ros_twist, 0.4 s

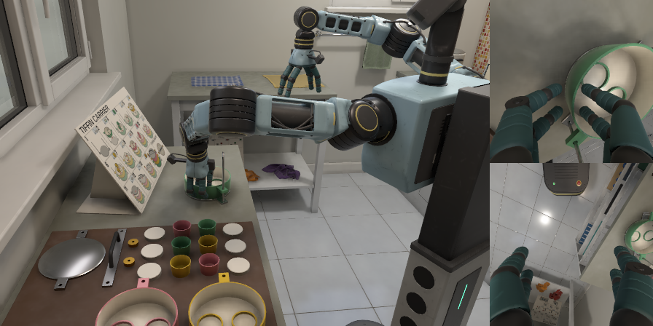R 473 48 302, 0 0 -100, 0 100 0, 112, tips 19 -66 131, 19 66 131, -19 66 131, -19 -66 131. L 457 421 40, 19 -17 -97, 71 -66 26, 25, tips 18 21 131, 19 -20 131, -19 -20 131, -19 20 131. Base. Camera -473 869 636, 75 -49 -44, -53 -84 2

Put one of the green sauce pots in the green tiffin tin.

right_twist: {linear: {x: 0.000, y: 0.000, z: 0.000}, angular: {x: 0.00, y: 0.00, z: 0.00}}
right_gripper: {position: 0.112}
right_thumb: {thumb_x: 0.000, thumb_y: 0.000, thumb_z: 0.000}
right_index: {index_x: 0.000, index_y: 0.000, index_z: 0.000}
right_middle: {middle_x: 0.000, middle_y: 0.000, middle_z: 0.000}
right_ring: {ring_x: 0.000, ring_y: 0.000, ring_z: 0.000}
left_twist: {linear: {x: 0.001, y: -0.002, z: 0.176}, angular: {x: 0.22, y: 0.23, z: 0.00}}
left_gripper: {position: 0.047}
left_thumb: {thumb_x: 0.000, thumb_y: 0.010, thumb_z: 0.000}
left_index: {index_x: 0.000, index_y: -0.010, index_z: 0.000}
left_middle: {middle_x: 0.000, middle_y: -0.010, middle_z: 0.000}
left_ring: {ring_x: 0.000, ring_y: 0.010, ring_z: 0.000}
cmd_vel: {linear: {x: 0.000, y: 0.000}, angular: {z: 0.000}}
